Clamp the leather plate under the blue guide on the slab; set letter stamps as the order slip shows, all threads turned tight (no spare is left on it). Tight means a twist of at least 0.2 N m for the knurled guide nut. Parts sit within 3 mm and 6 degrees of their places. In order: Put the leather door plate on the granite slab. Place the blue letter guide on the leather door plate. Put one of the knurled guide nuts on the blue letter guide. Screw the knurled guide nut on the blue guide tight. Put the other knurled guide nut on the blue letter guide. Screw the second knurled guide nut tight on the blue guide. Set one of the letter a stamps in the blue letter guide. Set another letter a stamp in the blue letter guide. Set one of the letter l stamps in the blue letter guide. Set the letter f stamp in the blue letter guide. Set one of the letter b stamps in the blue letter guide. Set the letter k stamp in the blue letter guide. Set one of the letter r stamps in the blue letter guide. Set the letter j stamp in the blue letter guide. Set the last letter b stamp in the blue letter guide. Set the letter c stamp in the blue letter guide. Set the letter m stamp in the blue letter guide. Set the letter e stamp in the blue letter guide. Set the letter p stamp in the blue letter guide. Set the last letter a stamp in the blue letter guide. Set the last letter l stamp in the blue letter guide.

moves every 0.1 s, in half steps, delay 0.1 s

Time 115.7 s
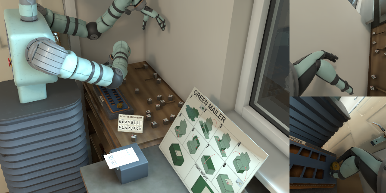C533 R447718618500600500401500510013t512521605i512557606m505536562e466673546 L510651632511598518402507520081t512510603i520411604m505411605e433660645

R500500498500562500500t502515496i503485495m500500497
R500500498500576500500t502516495i502484495e501542439
R500500498500580500500t502517495i502483495m500500497
R498500498500580498500t503517495m500500497
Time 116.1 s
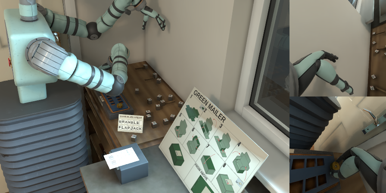C533 R447718618500600499412500547011t512522604i514555605m505536560e467678537 L510652633511598518402507520081t512510603i520411604m505411605e433660645

R498500498502580498500
R498498498502580500500m500500497e476536460
R498498498500578500500
R498498498500578500500
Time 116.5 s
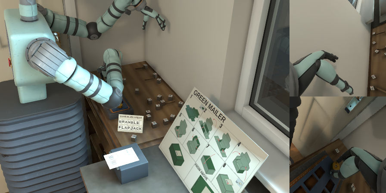C533 R447718618500600500455500589011t512523604i513556606m506536556e464686527 L510651632511598518402507520081t512510603i520411604m505411605e433660645

R498498498502580500500m500501498e473524490
R498498500502580498500
R498498500500578498500
R498498500500578500500
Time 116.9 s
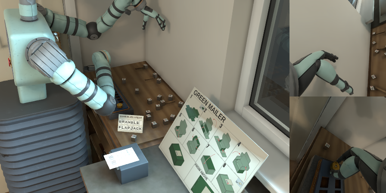C533 R447718618500600500512500599011t512522604i512556606m506537554e457692524 L510652632511598518402507520081t512510603i520411604m505411605e433660645

R498500498500574498500
R498500498500548498500
hold
hold
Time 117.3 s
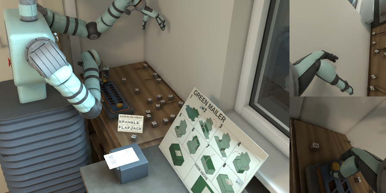C533 R447718618500600501558500582011t512522604i513555606m506537553e442698528 L510651633511598518402507520081t512510603i520411604m505411605e433660645

hold
Rt502508498i501491498
Rt499500500i500499500
Rt500499500i500501500
Rt500499500i500502500
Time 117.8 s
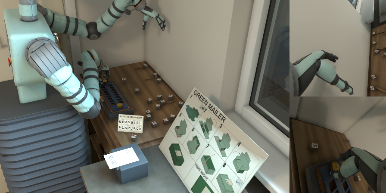C533 R447718618500600501559499581014t511520605i512557606m506537553e442699529 L510651633511598518402507520081t512510603i520411604m505411605e433660645

Rt500498500i500502500
Rt500498500i500503500
Rt500494500i500507500m500499503
Rt501496500m500499506
Rt501496500i500506500m500499506
Rt501498500i500504500m500500505
Rt501498500i500503499m500500503
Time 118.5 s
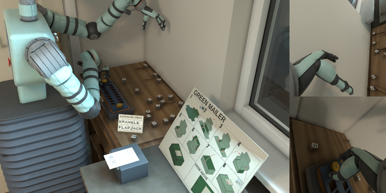C533 R447718618500600500559499581021t512516604i513563606m506536558e442699529 L510651632511598518402507520081t512510603i520411604m505411605e433660645

R498498500t502499500m500500502
Rt501500500i500499500m500500502
Rt501504500i501497500m500500501
R498498498500484500500t501509499i501492500m500500498
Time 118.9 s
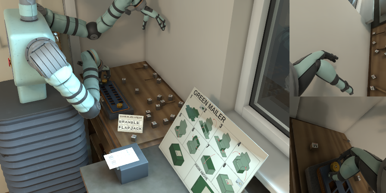C533 R447719618500600500559500581023t513515604i513565605m506536562e442699529 L510652632511598518402507520081t512510603i520411604m505411605e433660645

R498498498500454500500t501512498i501489498
R500498498500428500500i501490498m500500497
R500498498500410502500t499494501i499504501m500500502
R500498498500400502500t498492501i499506501
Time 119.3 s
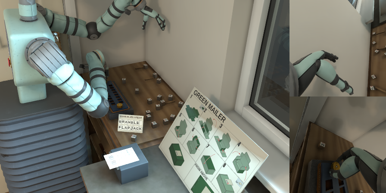C533 R447719618500600499523500597011t515522603i514557604m506536560e451695526 L510651632511598518402507520081t512510603i520411604m505411605e433660645

R502498498500398502500t497491501i499506501
R502498498500398502500t497493501i500502501e557444521
R502498500500398502500i500500501
R500498500502398502500i500499500
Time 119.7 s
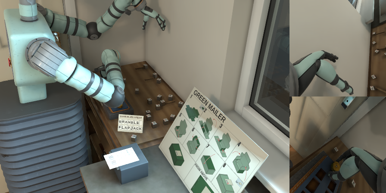C533 R447719618501600498449502586022t514515605i513563606m506536562e468683527 L510652632511598519402507520081t512510603i520411604m505411605e433660645

R500498500502398502500t497498500e500462567
R500498500500404502500t497499500
R498498500500416502500t498501500
R496498499500440502500
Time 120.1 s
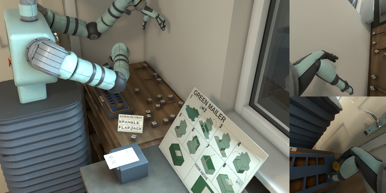C533 R447719618500600499404501529024t512513605i512563606m506536562e469674540 L510651632511598519402507520081t512510603i520411604m505411605e433660645

R498500498500472500500t499502500
R499500496t499503499
Ri501498499
Rt500503499
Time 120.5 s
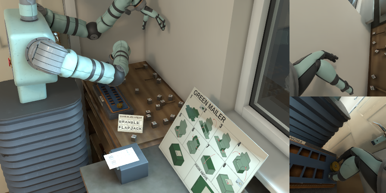C533 R447718618500600499401500510022t511515605i512563605m506536562e468670547 L510651633511598518402507520081t512510603i520411604m505411605e433660645

Rt501506500i500494500
R500498498502502500500t501510500i500490500
Rt502505500i501496500m500500499
Rt502511497i502489497m500500498
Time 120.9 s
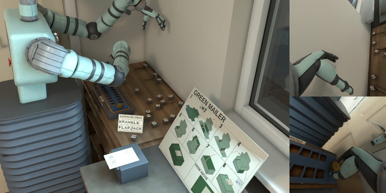C533 R447718618499600500401499511013t512522604i512558605m506536562e468670546 L510651633511598518402507520081t512510603i520411604m505411605e433660645

R498500498t502515495i502485495m500500497
Rt502514496m500500497
R499498496500518500500i502485496m500500497
R498500498500550500500i502486496m500500497
R498500498500572498500t503514496
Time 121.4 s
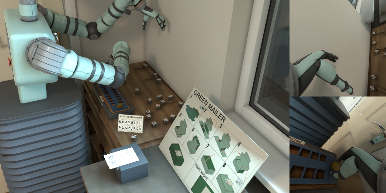C533 R447719618500600500401500516011t512523604i513556605m506536559e468671545 L510652633511598518402507520081t512510603i520411604m505411605e433660645

R499500496500580498500m500500497
R500500498500580500500
R500500498500580500500e496534449
R498500498502580500500m500501498
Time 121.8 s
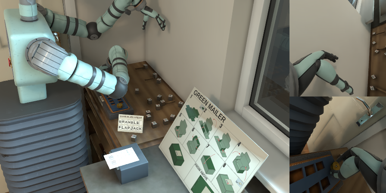C533 R447719618500600499425501566011t511523604i513556605m506536555e471677532 L510651632511598518402507520081t512510603i520411604m505411605e433660645

R498498498502580500500
R498498498500580500500e470536475
R498500498500580500500
R498498498502580500500
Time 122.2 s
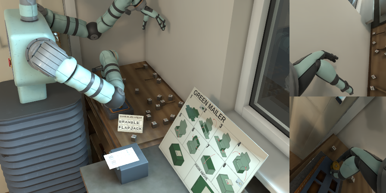C533 R447719618500600499475501597011t512523604i513557605m506537553e467684525 L510651632511598518402507520081t512510603i520411604m505411605e433660645

R498498498502580498500
R498498500500580498500
R498498500500580498500
R498498498500562498500
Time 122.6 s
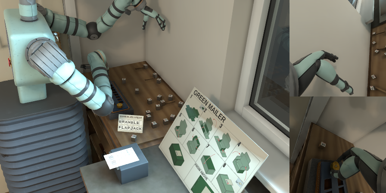C533 R447719618499600500534501594011t512523604i513556605m506537553e455693526 L510651632511598519402507520081t512510603i520411604m505411605e433660645

R498498498500532498500
hold
hold
R500498498500500500500t503511497i501490497
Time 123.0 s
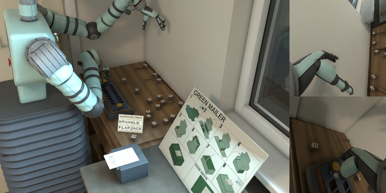C533 R447719618500600500559500581011t511523604i513556605m506537553e445697529 L510651633511598518402507520081t512510603i520411604m505411605e433660645

Rt501504499i500496499
Rt500499500i500501500
Rt500499500i500501500
Rt500498500i500502500
Rt500498500i500502500
Rt500498500i500503500
Rt500498500
hold
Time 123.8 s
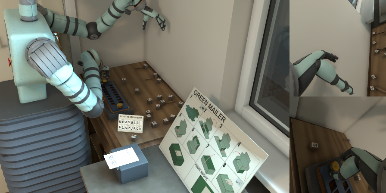C533 R447719618500600500559500581016t511519604i513560605m506537553e445697529 L510651632511598518402507520081t512510603i520411604m505411605e433660645

Ri500502500
Rt500499500
hold
R498498500500494500500i500501501
R498498500500470500500
R498498498500440500500
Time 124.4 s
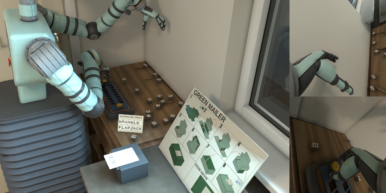C533 R447719618500600500555500583018t511518604i513562605m506537553e446697528 L510651633511598518402507520081t512510603i520411604m505411605e433660645

R498500498500416502500i500499500
R500500498500404502500
R502498498500400502500t499500500i500498499
R500498498500398502500e559444511
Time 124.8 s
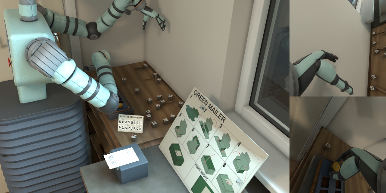C533 R447719618501600499495501600018t512519604i513561605m506537553e462688524 L510651632511598519402507520081t512510603i520411604m505411605e433660645

R500498500502398502500i500499500
R502498500502398502500t498500500e521456544
R500498500502398502500
R498496500502398502500
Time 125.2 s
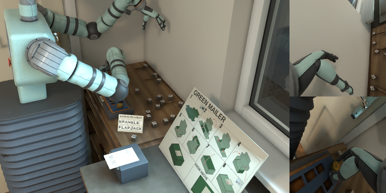C533 R447719618501600499427501568017t512519603i513560605m506537553e472677530 L510651632511598519402507520081t512510603i520411604m505411605e433660645

R498496500500408502500
R498496500500426502500
R498496498500458500500i501497499
Rt501500500i502496499
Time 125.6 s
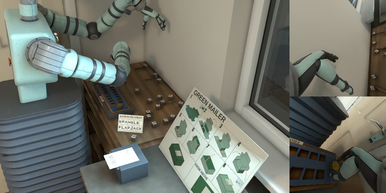C533 R447719618499600500401499513018t510519604i512563605m506537553e469669545 L510652633511598518402507520081t512510603i520411604m505411605e433660645

Ri502496499
R499498496500500500500t501498500i500499500m500499503
Ri500501501
Ri499501501
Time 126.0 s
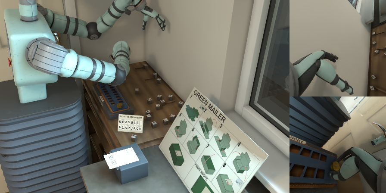C533 R447719618499600500401499510017t511518604i513559604m506537555e469668547 L510651632511598519402507520081t512510603i520411604m505411605e433660645

hold
Ri499501500
hold
R498498498500502498500i500502500
R496498499
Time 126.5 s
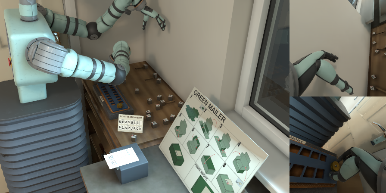C533 R447719618500600500401500511018t511517604i513560605m506536556e469668547 L510651632511598518402507520081t512510603i520411604m505411605e433660645

hold
R498498498
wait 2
Rt502504501i500497500m500500506
R500498498500498500500t502509501i500496500
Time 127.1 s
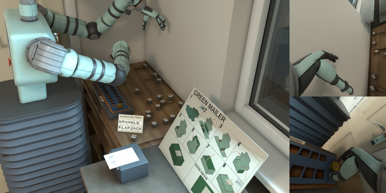C533 R447719618500600500401500511018t511517604i513561605m506536556e469668546 L510652633511598518402507520081t512510603i520411604m505411605e433660645

Rt501504501
Rt500504500i500496500
R498498498t500503499
R498498498500506500500t501509498i501491498m500500498
R498498498500534498500t501515496i502485496m500500497
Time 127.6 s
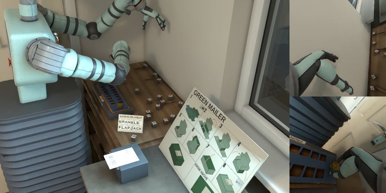C533 R447718618500600500401500510013t512522605i513558605m506536562e469668547 L510651633511598518402507520081t512510603i520411604m505411605e433660645

R498498498500562498500t502516495i502485495
R499498496502576500500t503514496i502488496m500500497
R499498496502578500500t505515495i502487496m500500497e508534438
R498498498502578500500
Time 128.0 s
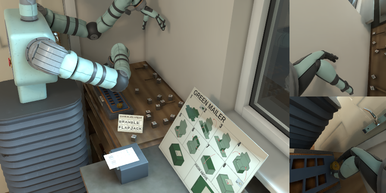C533 R447719618501600500412501548010t510523604i513556605m506536559e472672537 L510652633511598518402507520081t512510603i520411604m505411605e433660645

R498498498502580500500m500500497
R496498499500578500500e490528462
R496498499500578500500
R498496500502578500500m500501498
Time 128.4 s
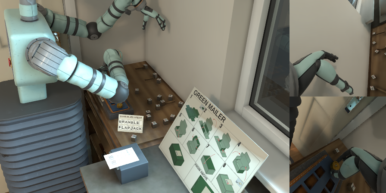C533 R447719618500600499454501589010t511523604i514556605m506536555e472679527 L510651632511598518402507520081t512510603i520411604m505411605e433660645

R498496500502578500500e457546491
R498498500500580498500
R498498500500580498500
R498496500500580498500t506515496m500501499
